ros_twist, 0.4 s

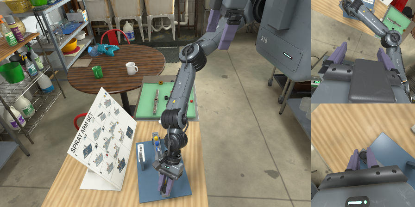R 517 182 928, 31 40 -86, 77 -63 -1, 24. L 306 25 1453, 15 -13 -98, 1 -99 13, 94. Base. Camera 538 587 1687, -4 -78 -63, -99 12 -8

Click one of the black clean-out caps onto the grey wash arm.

right_twist: {linear: {x: 0.000, y: 0.001, z: 0.001}, angular: {x: 0.01, y: 0.00, z: 0.00}}
right_gripper: {position: 0.039}
left_twist: {linear: {x: 0.000, y: 0.000, z: 0.000}, angular: {x: 0.00, y: 0.00, z: 0.00}}
left_gripper: {position: 0.094}
cmd_vel: {linear: {x: 0.000, y: 0.000}, angular: {z: 0.000}}
